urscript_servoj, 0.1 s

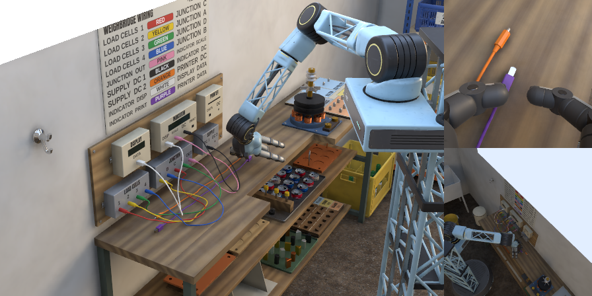R joints 74 90 37 97 50 -72 51, 435 -565 832, -19 -64 -74, -98 14 13, 19, tips 0 -23 158, 30 125 157, 0 20 160, -30 125 157. Torso joints 802. Base. Camera 536 1766 2041, 1 -89 -45, -100 -1 1
servoj([1.2956, 1.5750, 0.6506, 1.6860, 0.8738, -1.2626, 0.8898])
rq_move(222)
set_thumb([0.000, -0.023, 0.158])
set_index([0.030, 0.125, 0.157])
set_middle([0.000, 0.020, 0.160])
set_ring([-0.030, 0.125, 0.157])
set_torso([0.802])
set_base([0.000, 0.000, 0.0000])

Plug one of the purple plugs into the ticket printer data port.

servoj([1.2733, 1.6020, 0.6899, 1.6155, 0.9797, -1.3151, 0.9150])
set_thumb([0.000, -0.022, 0.158])
set_base([0.000, 0.000, -0.0003])
